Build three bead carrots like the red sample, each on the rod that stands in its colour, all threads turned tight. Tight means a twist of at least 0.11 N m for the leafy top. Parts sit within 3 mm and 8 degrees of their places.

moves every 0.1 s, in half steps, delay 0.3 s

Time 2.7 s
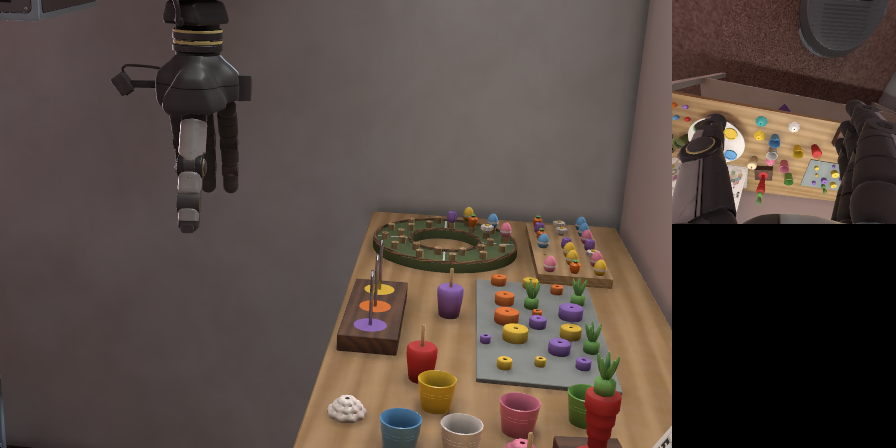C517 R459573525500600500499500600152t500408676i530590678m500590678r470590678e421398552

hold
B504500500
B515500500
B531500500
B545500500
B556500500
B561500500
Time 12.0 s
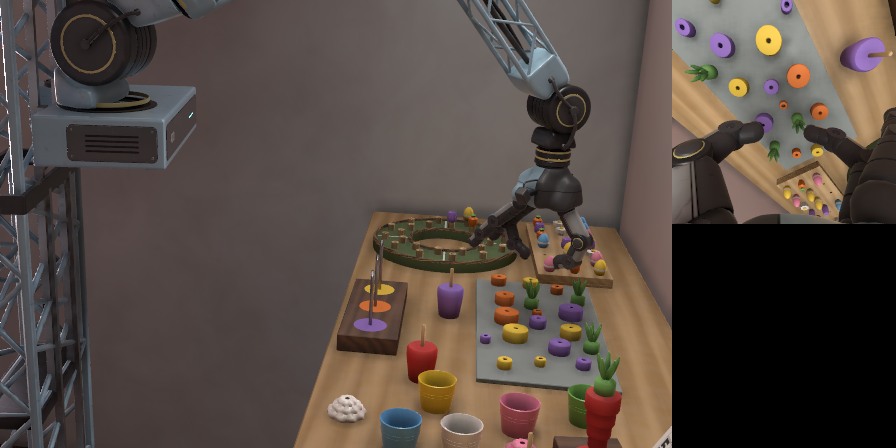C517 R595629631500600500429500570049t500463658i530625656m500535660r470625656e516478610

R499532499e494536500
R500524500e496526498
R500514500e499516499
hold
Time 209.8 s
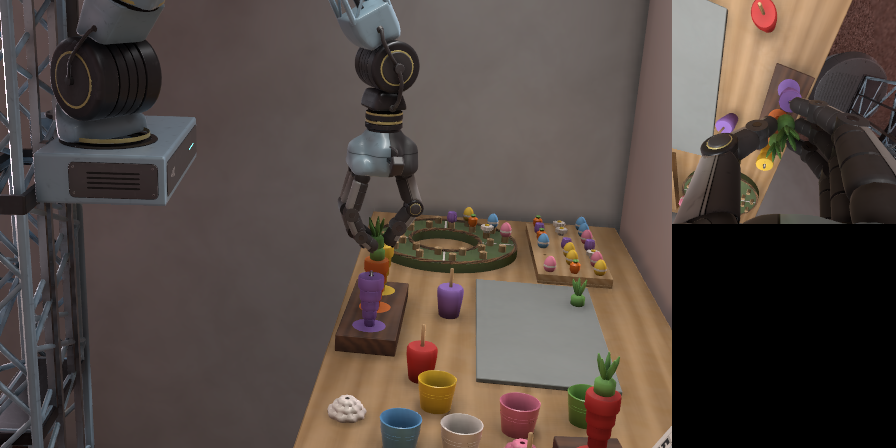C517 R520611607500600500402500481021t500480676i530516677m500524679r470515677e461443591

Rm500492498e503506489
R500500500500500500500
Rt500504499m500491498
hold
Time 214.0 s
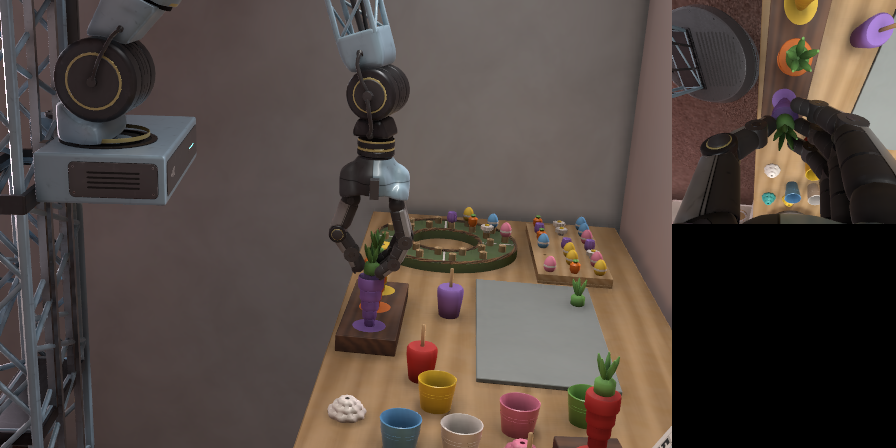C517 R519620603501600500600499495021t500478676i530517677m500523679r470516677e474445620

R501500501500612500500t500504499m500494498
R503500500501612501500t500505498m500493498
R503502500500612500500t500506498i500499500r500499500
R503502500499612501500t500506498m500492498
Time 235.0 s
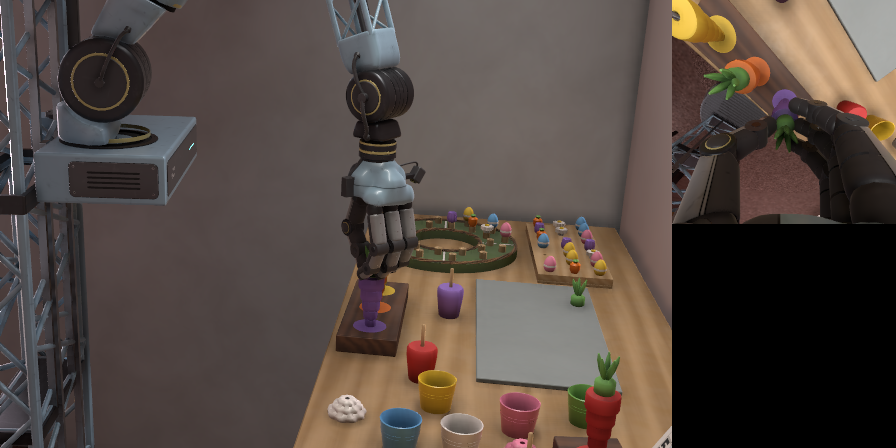C517 R519621603500600500550500413020t500479675i530514676m500523679r470515676e476447629

R499500501500612500500
R500500500500612500500
R500500500501610501500
R500500500501606501500e513526564
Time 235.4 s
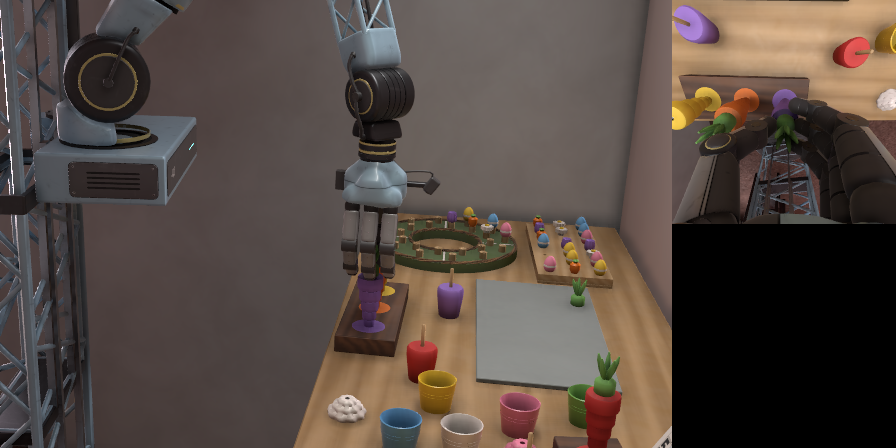C517 R519621603500600500482500402020t500479675i530514676m500523679r470515676e478450640

R499500501500604500500
R499500501499602501500
R499500501500602500500
R500502500500600500500
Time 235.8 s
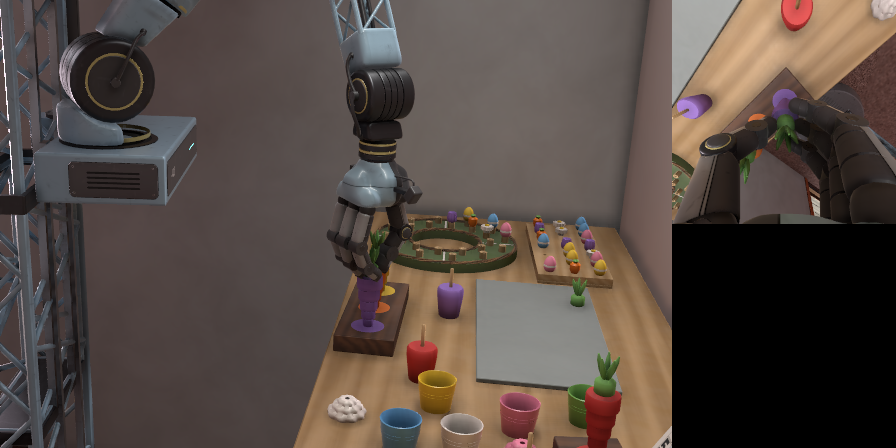C517 R519621603500600501413500452021t500479675i530514676m500523679r470515676e481454651

R500500500500600500500
R500500500500598500500
R500502500500596500500
R500500500500596500500
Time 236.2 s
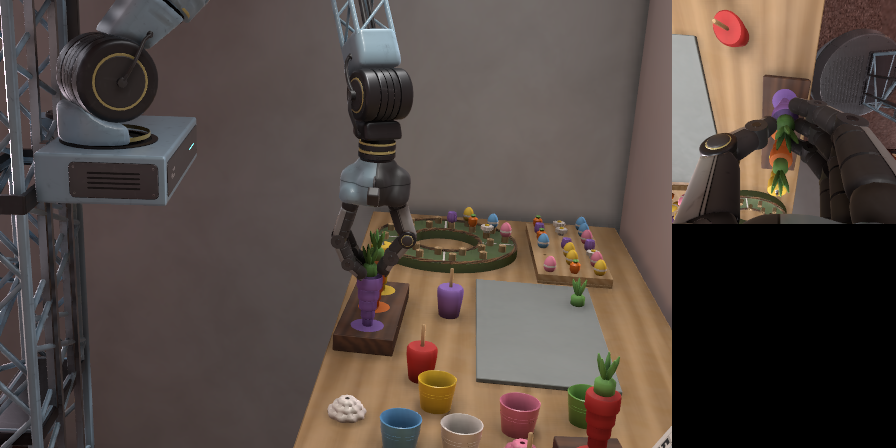C517 R519621603500600500402500521020t500479675i530514676m500523679r470515676e483459663

R500500500499572501500
R500500500499536501500
hold
hold
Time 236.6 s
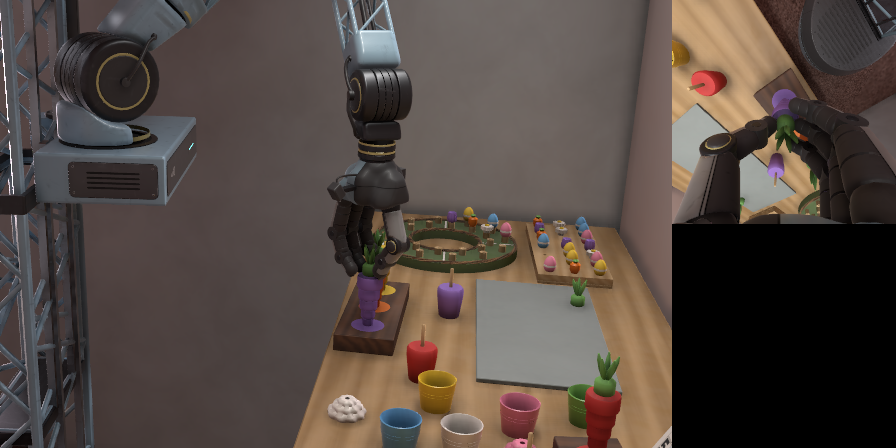C517 R519621603500600501438500579020t500479675i530514676m500523679r470515676e485466672

Rt500508497
R500500500499496499500t500504499m500494498
R500500500499492499500t500499500m500500501e499498501
R499496501500476500500i500501500m500501500r500501500e495492494
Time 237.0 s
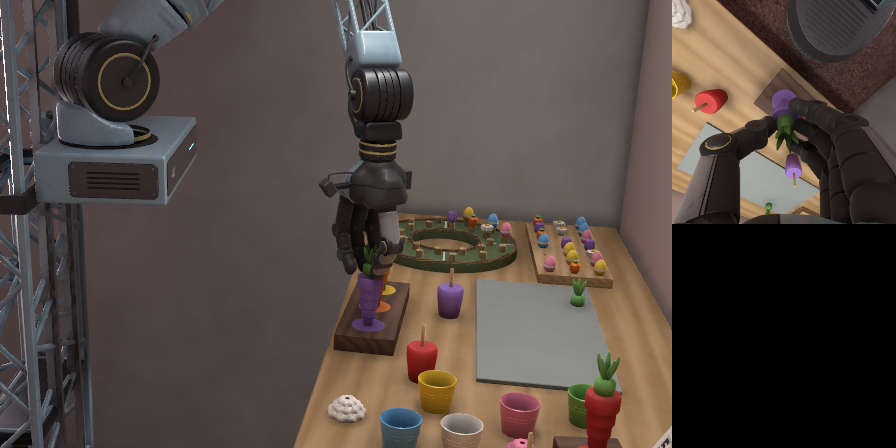C517 R519621603499600500451500587020t500479675i530514676m500523679r470515676e485467675

R499492501500458500500
R497484500501438499500t500500499i500502500m500501499r500502500
R497480500501424499500t500499500i500503500m500502500r500503500
R499484501500410500500t500495500i500507501m500505500r500507501
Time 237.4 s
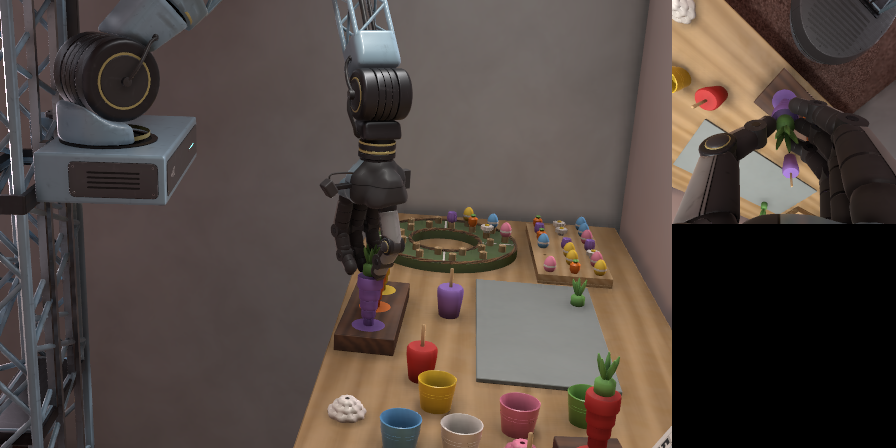C517 R519621604500600500445500584023t500477676i530514676m500524679r470515676e485467674

R500492500500402500500t500493500i500510501r500510501e483468458
R500496500500398500500i500509501m500503499r500509501e488470454
R500498500500398500500t500496500i500507501r500506501
R500500500500398500500r500503501
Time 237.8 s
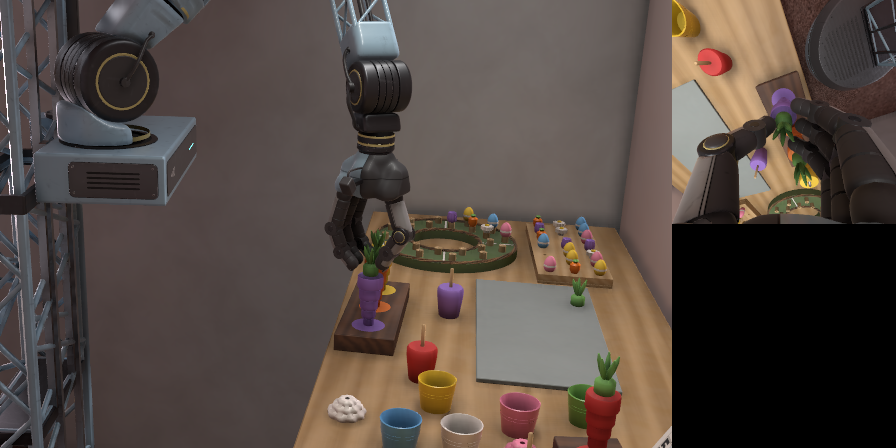C517 R518618604500600500411500546027t500476675i530518676m500526679r470518676e480459667

R500500500500396500500
R500500500501394499500r500501500
R500498500501394499500r500501500
R500500500500394500500
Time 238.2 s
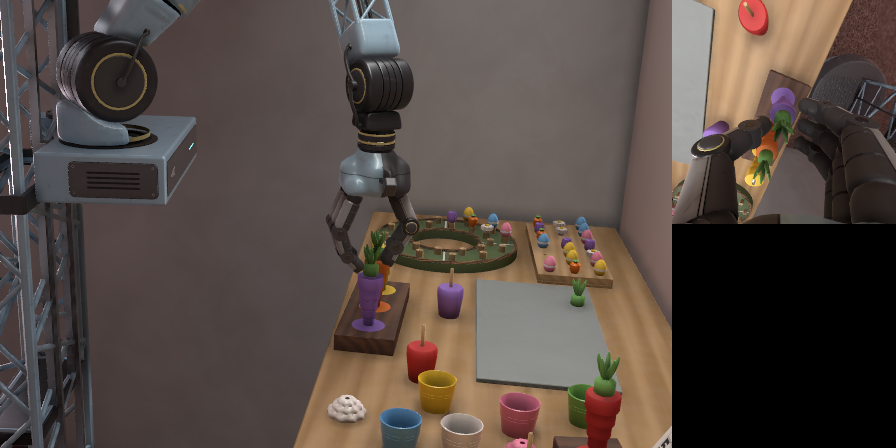C517 R518617604500600500403500475035t500470675i530527678m500529678r470527678e478453657

R501500501500392500500
R500500500500390500500
R501498499501388499500m500499500
R500500500501388499500
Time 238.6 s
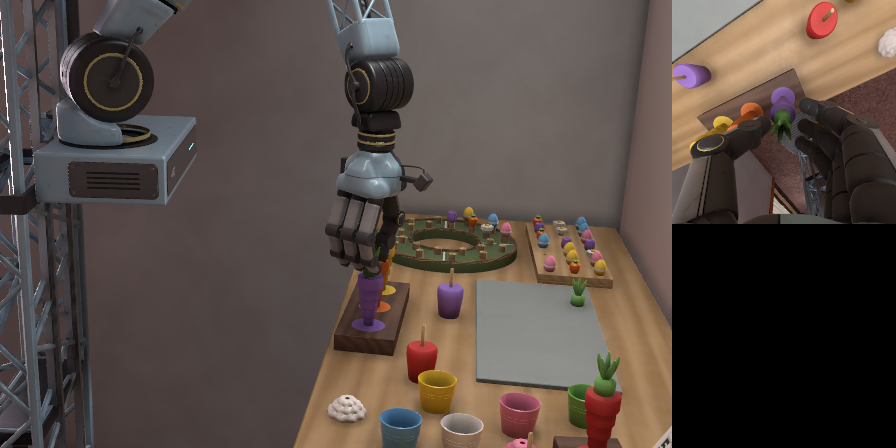C517 R518617604500600500438500421036t500470675i530528678m500529678r470528678e476449645

R500500500500388500500
R499500501500390500500
R500498500500390500500
R500498500501390501500
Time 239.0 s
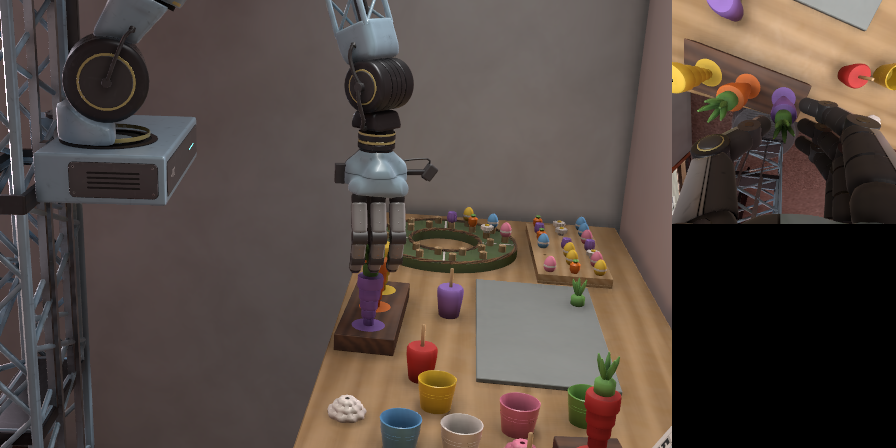C517 R519617604500600500522500402035t500470675i530528678m500529678r470528678e474446634

R500500500501388501500
R500502500500388500500
R499500499501390499500
R499500499501390499500
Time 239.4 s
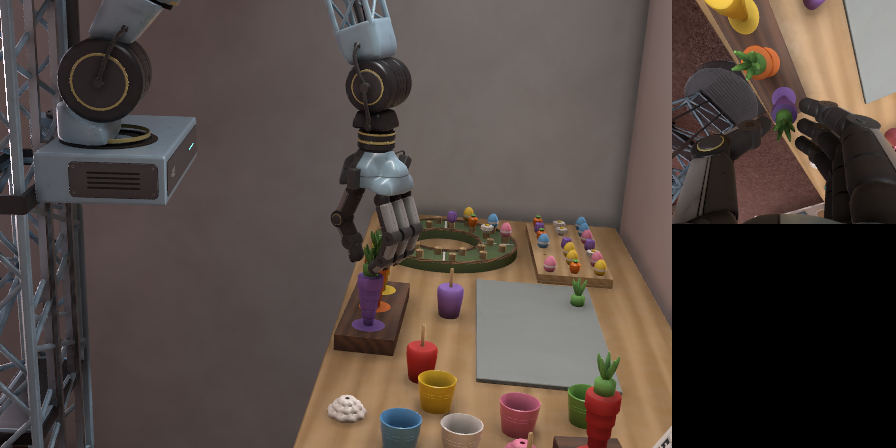C517 R519617604500600499579499439035t500470675i530528678m500528678r470528678e472444625

R499500499500390500500e493500460
R500500500500388500500
R499500501500388500500
R499500499500388500500
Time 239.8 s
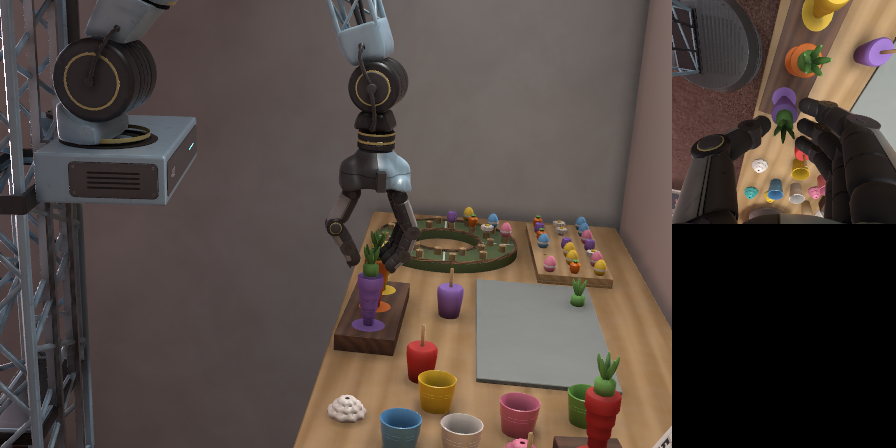C517 R518617604500600500599500513035t500470675i530528678m500528678r470528678e470444615

R500500500500390500500
R500500500500390500500
R500500500500390500500
R500500497500408500500
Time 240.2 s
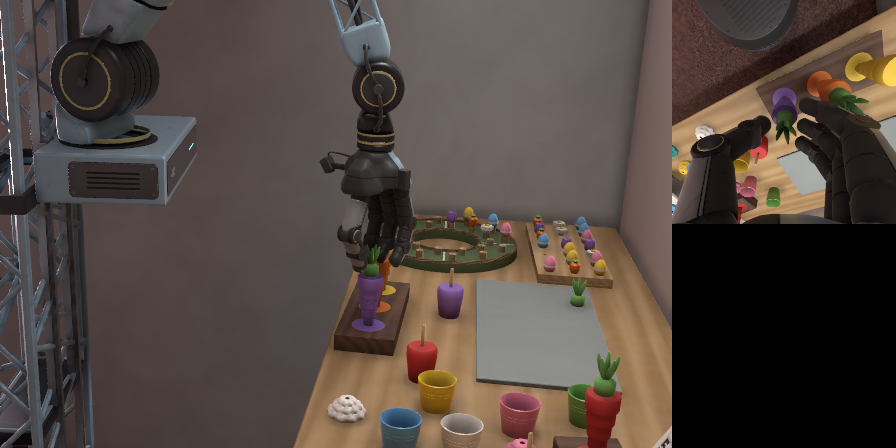C517 R518618604500600500552500586035t500470675i530528678m500528678r470528678e469444607

R501500499500450500500
hold
hold
hold
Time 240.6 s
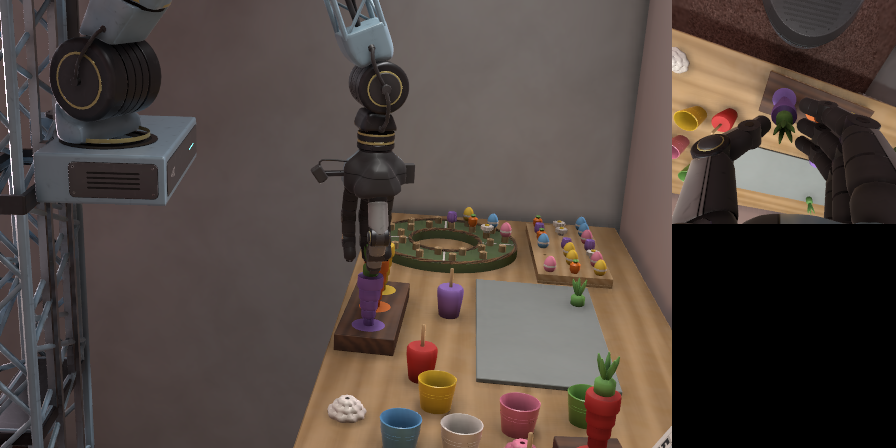C517 R518618603500600500480500598035t500470675i530528678m500528678r470528678e467445598

R499510501t500502500i500498500m500497500r500497500
R499518501t500506500i500496500m500495500r500495500
R499518501501502501500
R500512500500504500500i500496500m500495500r500495500
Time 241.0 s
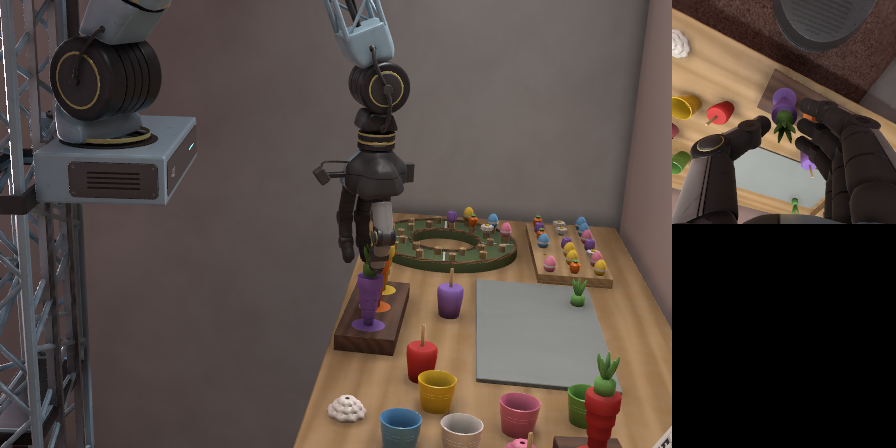C517 R518618604500600500474500597035t500470675i530528678m500528678r470528678e467445597

R500506500500504500500t500504500i500496500m500495500r500495500
Rt500504500i500496500m500501500r500495500
Rt500499500i500496500m500501500
Rt500503499i500500499m500498499r500499499
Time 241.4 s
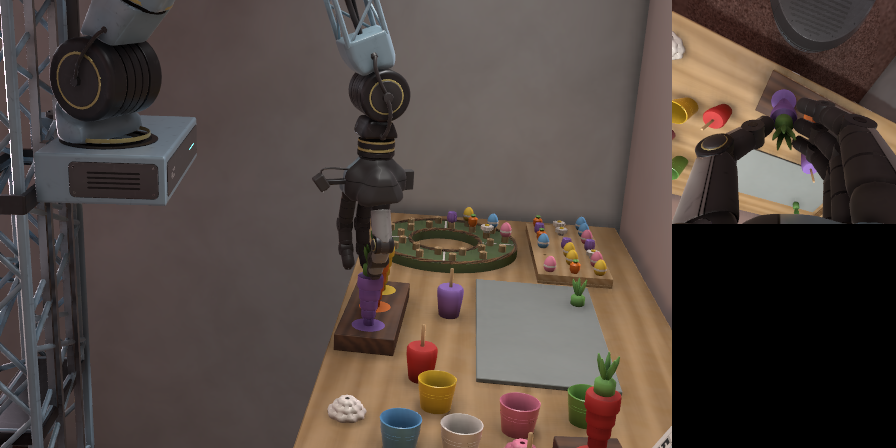C517 R518621604500600500475500597025t500475675i530524678m500523678r470523678e470447597

R499500501500508500500t500507498i500499499m500494499r500498499
R499500501500522500500t500511496i500497499m500492498r500497498
R500500500500556500500m500494498r500497499
R499500501500590500500m500493498r500497499e508494544
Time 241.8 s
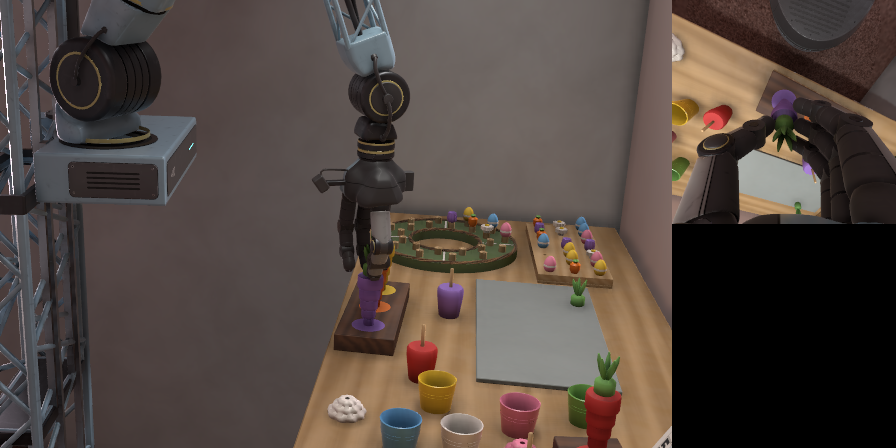C517 R518621604500600500476500597024t500476676i530520677m500523678r470519678e470447597

R500498503500610500500m500492498
R500498503500614500500t500509497i500499500
R500500500500614500500
R500500500500612500500m500491498
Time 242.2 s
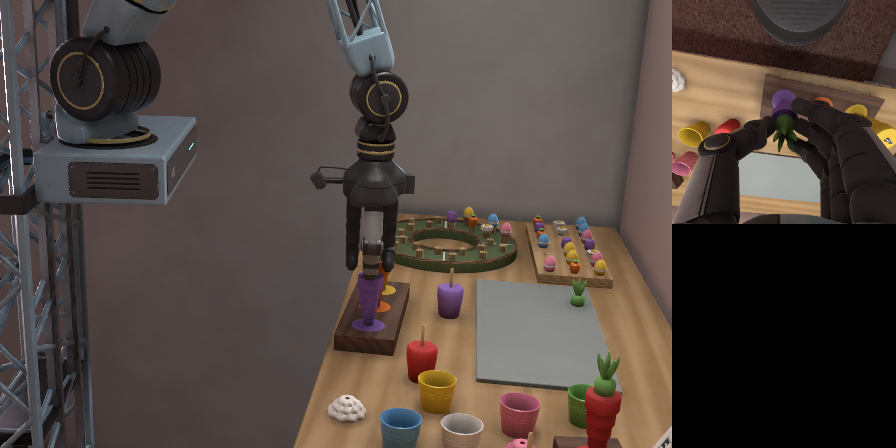C517 R518621604500600500502500600021t500478675i530518676m500523678r470516676e471446601

R500498500499612501500i500499500r500499500
R500498500499612501500
R501500499499612501500m500489497
R501500499500612500500
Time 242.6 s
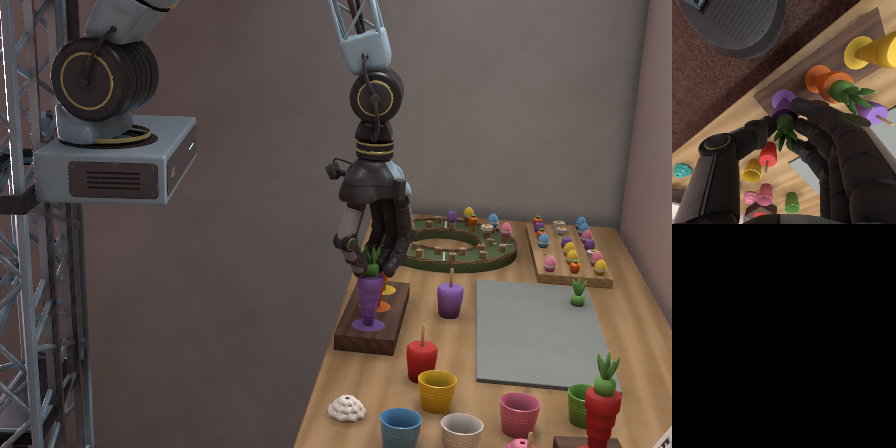C517 R518621604500600501580499561021t500479675i530517676m500523678r470515676e473445610

R501500499500612500500
R501500499500606500500
R501500499500568500500
R500500497500528500500
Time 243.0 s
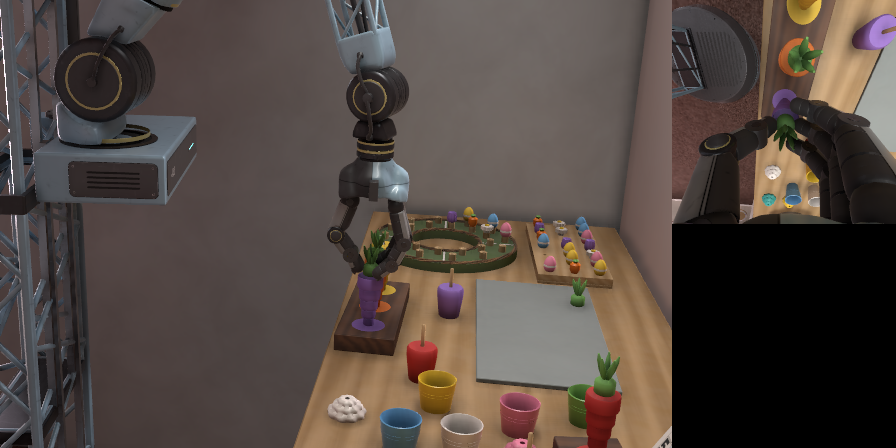C517 R518621604500600500599500486020t500479675i530516676m500523679r470514676e474446620

hold
hold
R503500500499502501500
R503500500499506501500t500515495i500496499m500486496r500496499
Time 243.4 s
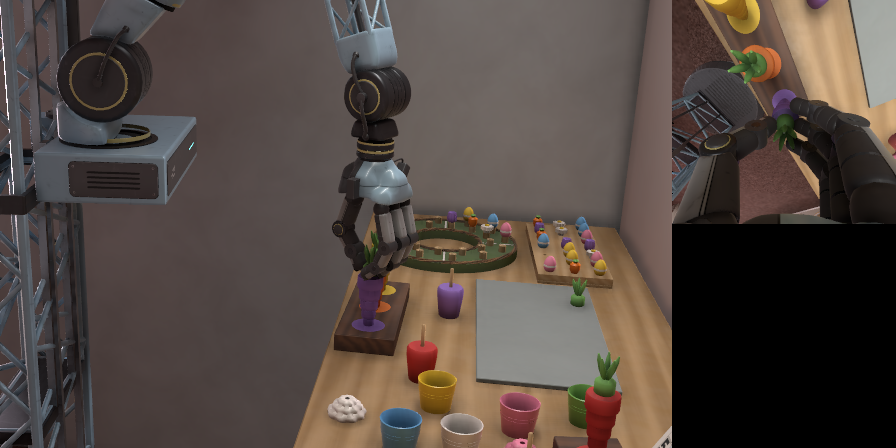C517 R518621604501600500579500439020t500479675i530516676m500523679r470514676e475446625

R504502502500508500500t500519492i500494498m500484494r500494498
R501500501500512500500t500520492i500494498m500483494r500494498
R501502501500520500500i500496498m500482494
R500502503501526501500m500480493r500497499
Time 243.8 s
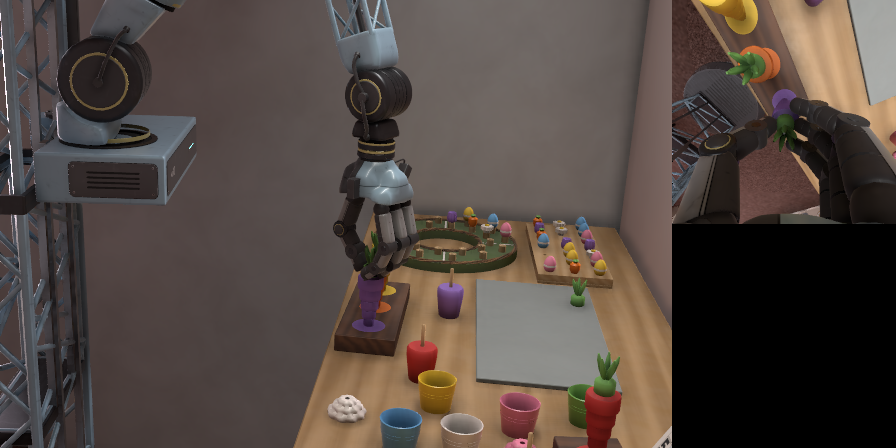C517 R519621604500600500578500437020t500479675i530515676m500523679r470514676e476447626

R499502501501532501500i500498500
R500502503501538501500
R500502503500546500500
R500502503500550500500
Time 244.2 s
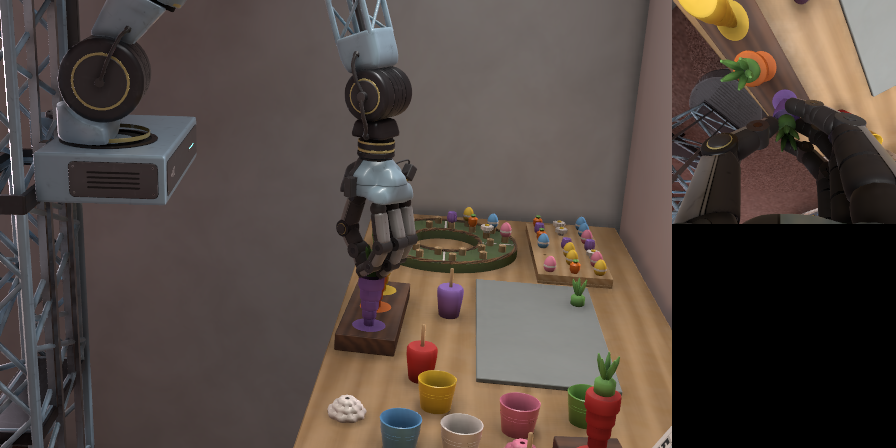C517 R519621604500600500569499428019t500482674i530509674m500524679r470508674e476447628

R500502503501552501500
R501502504501552501500t500517493m500477493e507508529
R501502501501552501500
R501502501501550501500
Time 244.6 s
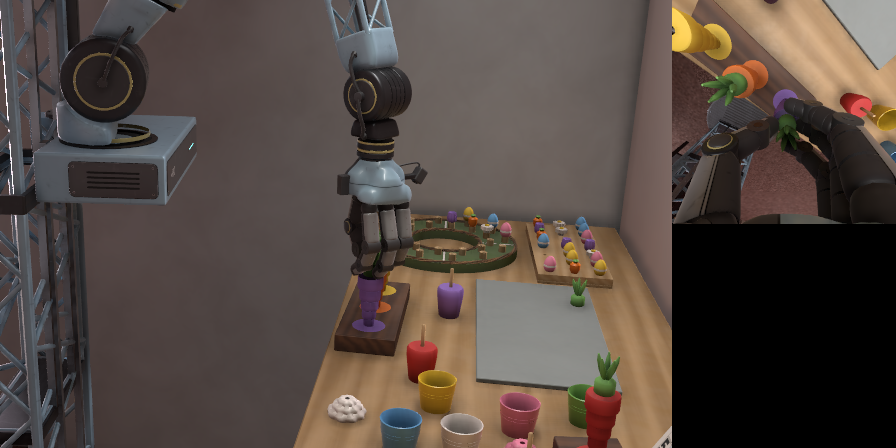C517 R519621605501600499544499410019t500482674i530508674m500525679r470507674e476447632

R501502501503550500500
R501502501503552500500
R501502501501552501500
R501502501501552501500
